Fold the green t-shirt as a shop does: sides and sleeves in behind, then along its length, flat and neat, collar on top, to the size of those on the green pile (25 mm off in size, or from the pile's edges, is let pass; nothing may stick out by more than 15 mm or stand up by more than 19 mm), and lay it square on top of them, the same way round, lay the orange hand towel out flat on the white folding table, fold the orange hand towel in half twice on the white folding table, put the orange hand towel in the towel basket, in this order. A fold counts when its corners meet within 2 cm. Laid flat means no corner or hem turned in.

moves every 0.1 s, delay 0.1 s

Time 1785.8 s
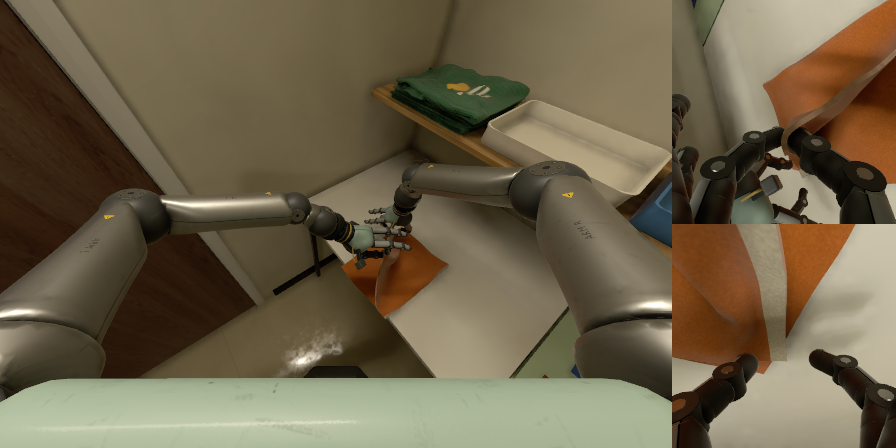C553 R554682381503598518411494545040t500470645i523601631m500528647r477603629e584567316 L535650338577564500436577494000t500512646i523422645m500495647r477422645e413579312 E500553

R494504492498501498500
R494505492498501498500
R495505493498501499500
R495506493497501499500
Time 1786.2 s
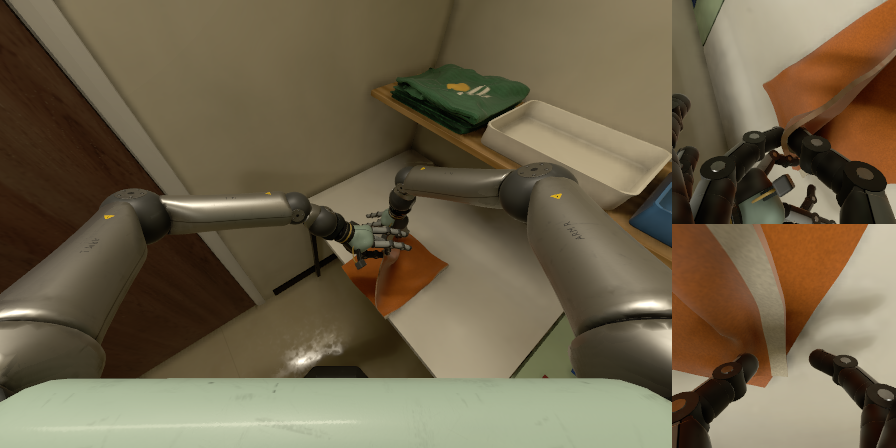C553 R551684378505599515411498546040t500470645i523601631m500528647r477603629e581569317 L535650338577564500436577494000t500512646i523422645m500495647r477422645e413579312 E500553

R496507493497501498500
R498508494498501498500
R498508495498500499500
R499508496498500499500
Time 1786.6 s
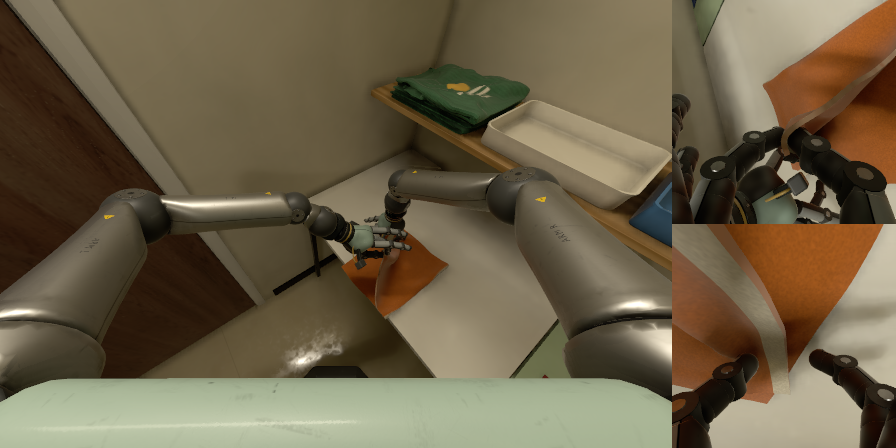C553 R550688376508599511412502547040t500470645i523601631m500528647r477603629e576572318 L536650338577564500436577494000t500512646i523422645m500495647r477422645e413579312 E500553

R499507496499501499500
R499504497
hold
hold
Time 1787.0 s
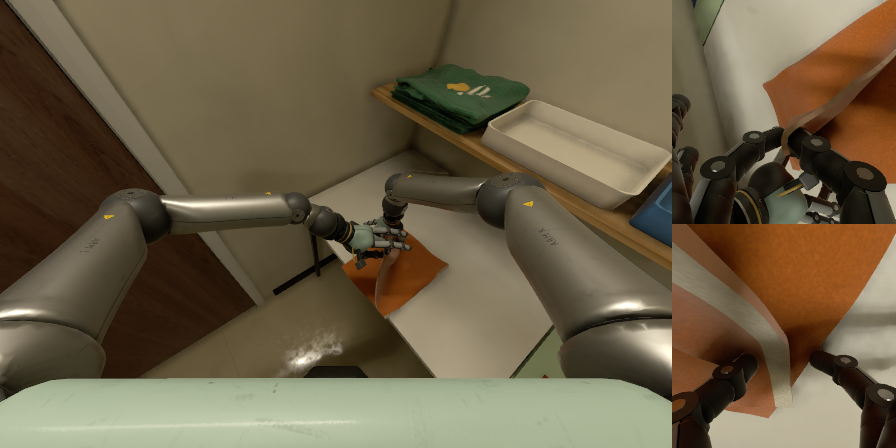C553 R549691375509599509412503548040t500470645i523601631m500528647r477603629e574574317 L535650338577564500436577494000t500512646i523422645m500495647r477422645e413579312 E500553

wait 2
R501500498499500499500t500502500i500502498m500499500
R502501498499500498500t500505500m500495500
R502501497
R502500497t500505500m500495500
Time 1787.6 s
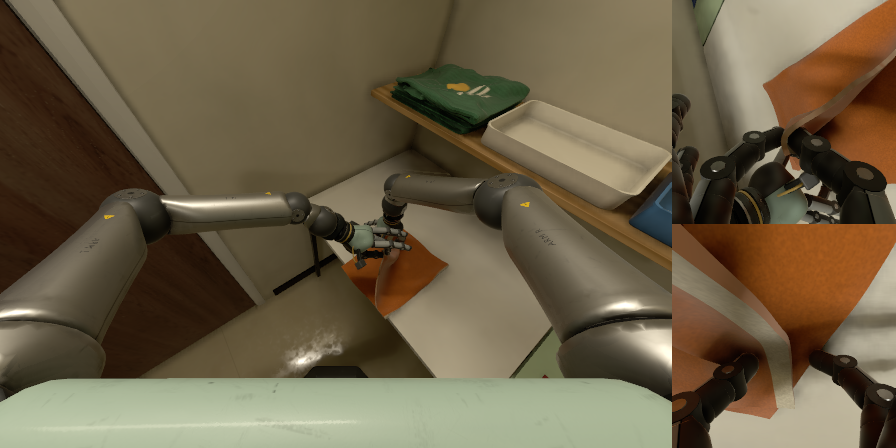C553 R550691375510599508412505548035t500472645i523600631m500525647r477603629e573574318 L535650338577564500436577494000t500512646i523422645m500495647r477422645e413579312 E500553

R502499497t500505500m500495500
R502499498501500502500t500505500m500495500
R503499498t500505500m500495500
R503499497501500502500t500505500m500495500
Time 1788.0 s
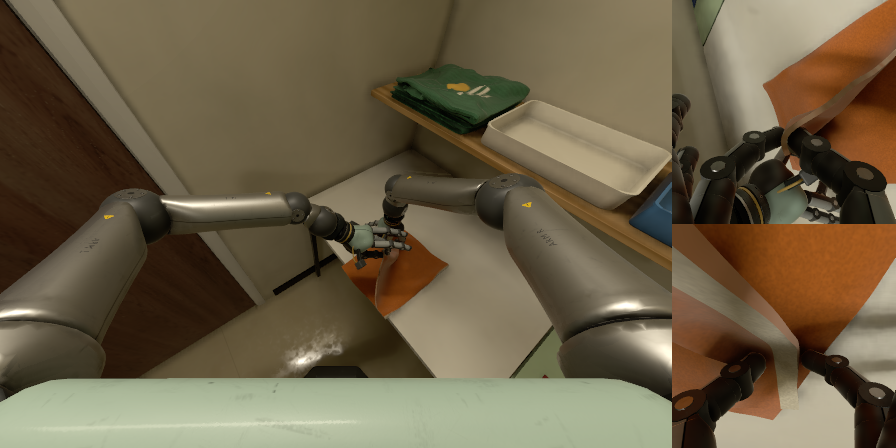C553 R551692374509599509412504548024t500478645i523600631m500520647r477603629e576574317 L536650338577564500436577494000t500512646i523422645m500495647r477422645e413579312 E500553

R502498497502500502500t500505500m500495500
R503498497502500502500t500505500m500495500
R503498498501500502500t500505500m500495500
R503498498501500502500t500505500m500495500
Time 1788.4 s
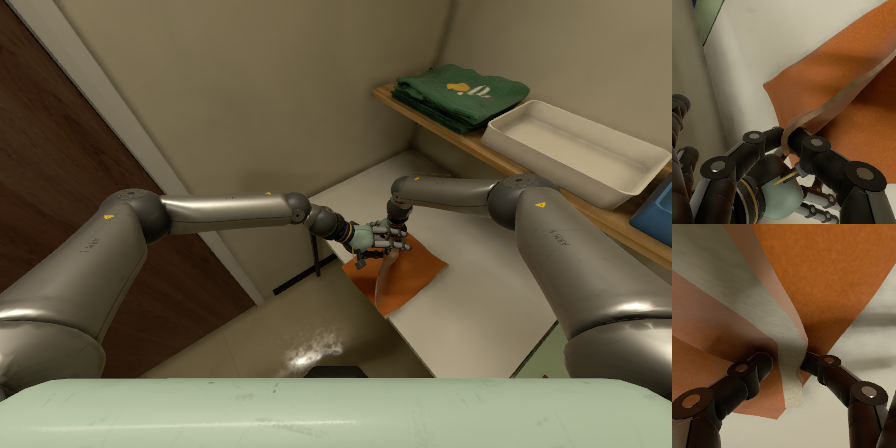C553 R552691373506599511412500548014t500483645i523600631m500514647r477603629e580573316 L535650338577564500436577494000t500512646i523422645m500495647r477422645e413579312 E500553

R502498497501500502500t500505500m500495500
R502498497501500502500t500505500m500495500
R503498498t500505500m500495500
R502498498t500505500m500495500
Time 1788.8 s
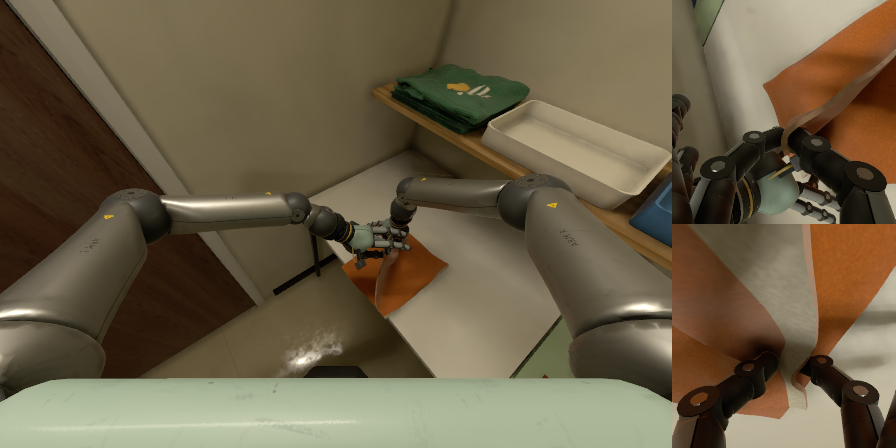C553 R553691373504599512412497548004t500487645i523600631m500510647r477603629e583573315 L535650338577564500436577494000t500512646i523422645m500495647r477422645e413579312 E500553

Rt500505500m500494500
Rt500506499m500493499
Rt500503498m500496498
Rt500516493i500501499m500477488r500498502
Rt500528484i500498502m500461473r500495504
Rt500536477i500495504m500452460r500493506
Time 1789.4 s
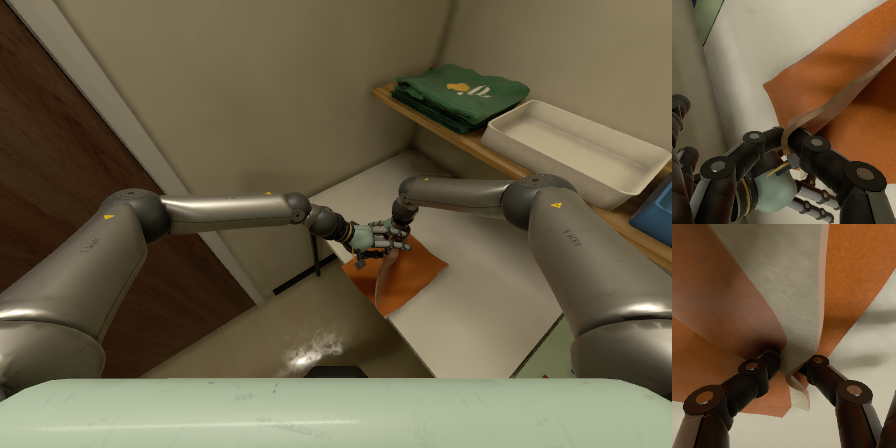C553 R554691373503599512412497548001t500489646i523600631m500508648r477603629e584573315 L535650338577564500436577494000t500512646i523422645m500495647r477422645e413579312 E500553

Ri500493505r500494505
Ri500493505r500494505
Rt500534477i500493505r500494505
Ri500493504r500493505
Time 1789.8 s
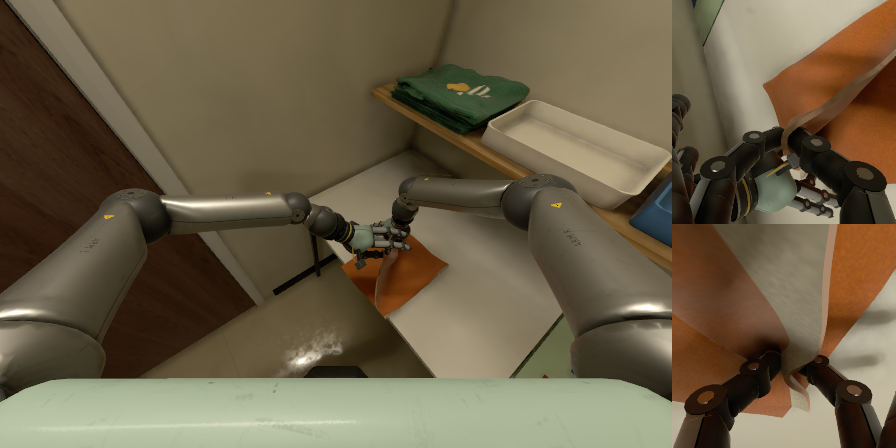C553 R554691373503599512412497548000t500490646i523593637m500507647r477596635e584573315 L535650338577564500436577494000t500512646i523422645m500495647r477422645e413579312 E500553

R500498498i500493504
R503493498501501500500i500495503 L498499496
R506487498501502500500i500494503r500498501 L496499493500499499500
R507484497501503500500i500494503r500498501e508489500 L495499491
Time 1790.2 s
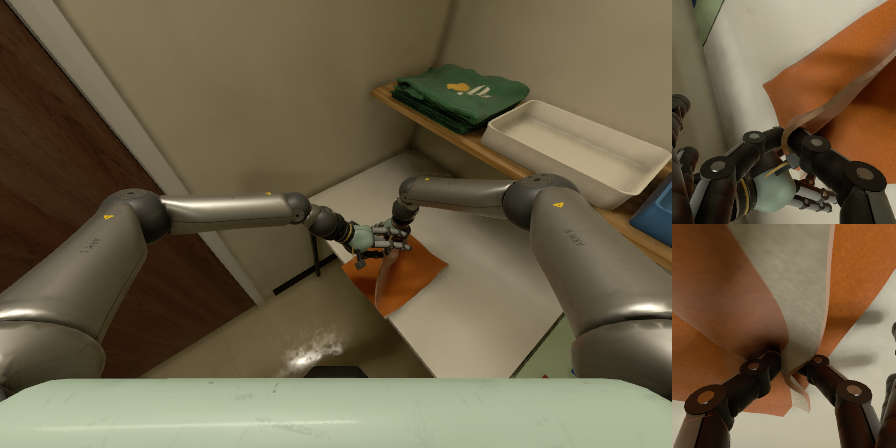C553 R554690373503599513413497548000t500490646i523586641m500507647r477589640e585572315 L535650337577564500436577494000t500512646i523422645m500495647r477422645e412579312 E500553

R507484496500503500500i500496502r500498501 L495499491500500499500
R508483496500503499500i500496502r500497502 L495499492501500499500
R508483496501504499500r500496502 L496499491
R508482495501504500500 L496499492500499499500
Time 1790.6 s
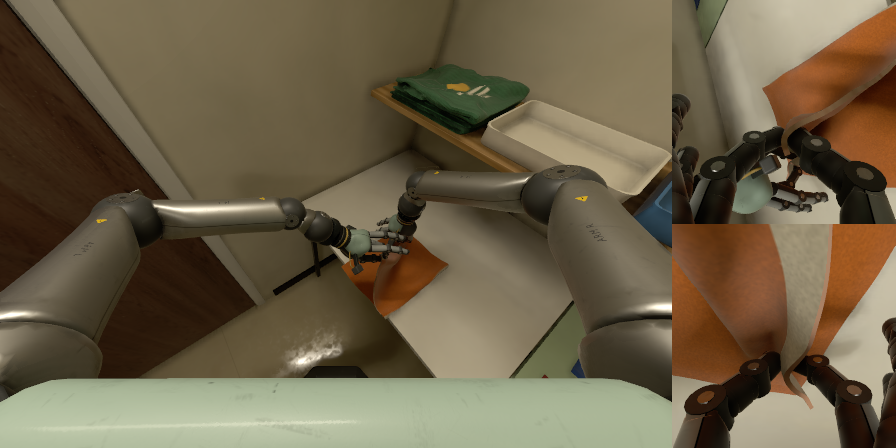C553 R558682372505599513415497553000t500490646i523580644m500507647r477586642e592566314 L533650334578563501437578494000t500512646i523422645m500495647r477422645e408580310 E500553

R507481493501504500500r500498501 L496499491500499498500
R508481493501504500500i500499500r500498501 L496498491
R508481492500504500500r500497501 L497498490500500499500
R508481491500504500500r500498501 L497497491500499498500
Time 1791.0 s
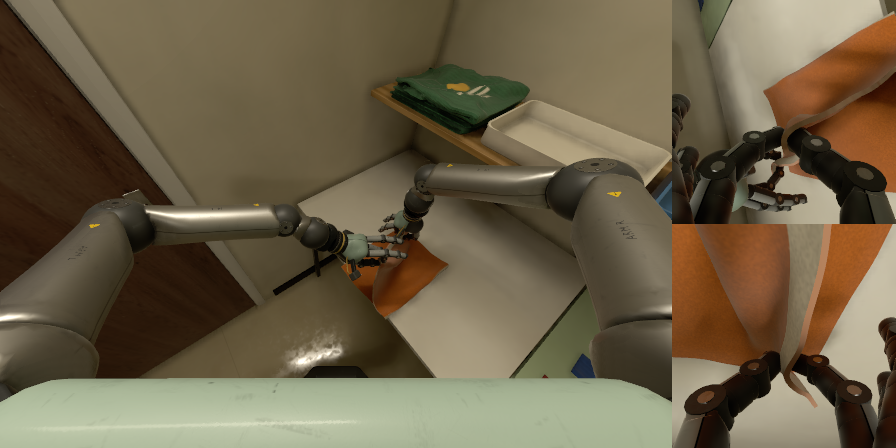C553 R562675369505599515419496558000t500490646i523578645m500507647r477583643e599561312 L532650331579561502439579493000t500512646i523422645m500495647r477422645e405581308 E500553

R508480490501504500500r500498501 L497497491
R509480488501505501500r500497501e514487493 L497497490501499499500
R509479487500505501500r500498501 L497497490501499499500
R509480486500505501500 L498496490500499498500
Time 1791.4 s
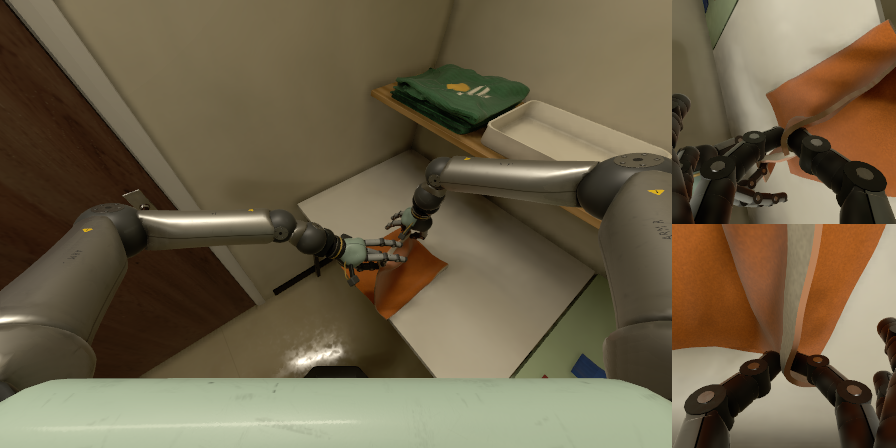C553 R565668366506599515422495562000t500490646i523578645m500507647r477580644e604558309 L531650327580560503440580493000t500511646i523422645m500495647r477422645e403582307 E500553

R509481486501505501500r500499500 L498496491500499498500
R509482486501505501500 L499496491
R508482486500505500500 L499497491500499499500
R508483486500504500500 L500496491500499498500
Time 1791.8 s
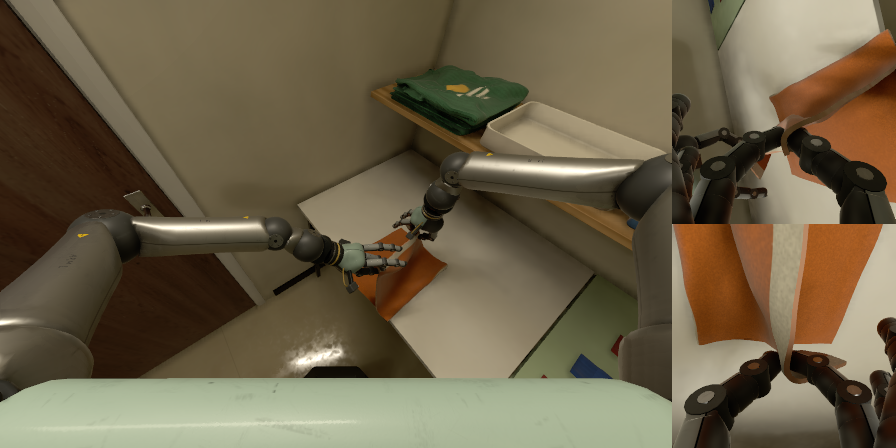C553 R569659359505599516428493569000t500490646i523578645m500507647r477578645e613553303 L530648323581558504442581492000t500511646i523422645m500495647r477422645e400584304 E500553

R508484486500504501500 L500496492
R508485486501503501500 L500497492501500499500
R507485486501503501500 L500497492501500499500
R507486486500503501500 L500497492500499499500
